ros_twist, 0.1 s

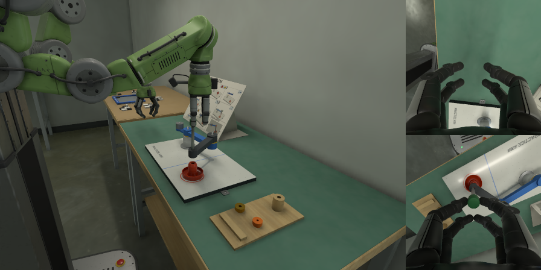R 468 -139 224, 1 6 -100, 25 97 6, 17, tips 19 -16 147, 18 17 147, -18 8 144, -18 -8 144. L 353 386 99, -1 1 -100, 95 30 -1, 36, tips 18 26 146, 18 -26 146, -18 -26 147, -18 26 147. Base. Camera 254 -807 461, 30 88 -38, 95 -32 2

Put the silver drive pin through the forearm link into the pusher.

right_twist: {linear: {x: 0.001, y: 0.001, z: -0.022}, angular: {x: 0.00, y: 0.00, z: 0.00}}
right_gripper: {position: 0.002}
right_thumb: {thumb_x: 0.000, thumb_y: -0.013, thumb_z: 0.003}
right_index: {index_x: 0.000, index_y: 0.015, index_z: 0.005}
right_middle: {middle_x: 0.000, middle_y: 0.011, middle_z: 0.004}
right_ring: {ring_x: 0.000, ring_y: 0.000, ring_z: 0.000}
left_twist: {linear: {x: 0.000, y: 0.000, z: 0.000}, angular: {x: 0.00, y: 0.00, z: 0.00}}
left_gripper: {position: 0.036}
left_thumb: {thumb_x: 0.000, thumb_y: 0.000, thumb_z: 0.000}
left_index: {index_x: 0.000, index_y: 0.000, index_z: 0.000}
left_middle: {middle_x: 0.000, middle_y: 0.000, middle_z: 0.000}
left_ring: {ring_x: 0.000, ring_y: 0.000, ring_z: 0.000}
cmd_vel: {linear: {x: 0.000, y: 0.000}, angular: {z: 0.00}}
